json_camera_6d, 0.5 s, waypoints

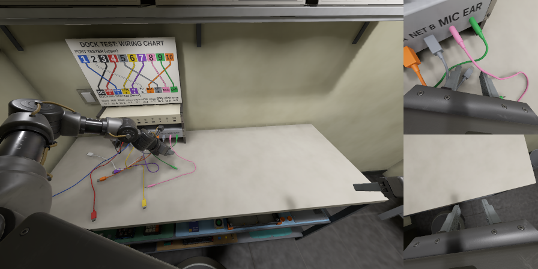R 504 158 433, -2 36 93, 100 -4 4, 50. L -182 89 802, 34 32 89, 79 42 -45, 43. Base. Camera 656, 0 -73 -69
{"right": {"position": [0.504, 0.158, 0.433], "rotation": [-0.053, -0.932, 0.359, 0.998, -0.043, 0.036], "gripper": 0.050}, "left": {"position": [-0.182, 0.089, 0.802], "rotation": [0.510, -0.853, 0.109, 0.791, 0.416, -0.449], "gripper": 0.043}, "base": [0.000, 0.000, 0.000]}

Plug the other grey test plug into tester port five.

{"right": {"position": [0.504, 0.158, 0.433], "rotation": [-0.053, -0.932, 0.359, 0.998, -0.043, 0.036], "gripper": 0.050}, "left": {"position": [-0.183, 0.094, 0.813], "rotation": [0.535, -0.839, 0.101, 0.772, 0.437, -0.461], "gripper": 0.044}, "base": [0.000, 0.000, 0.000]}
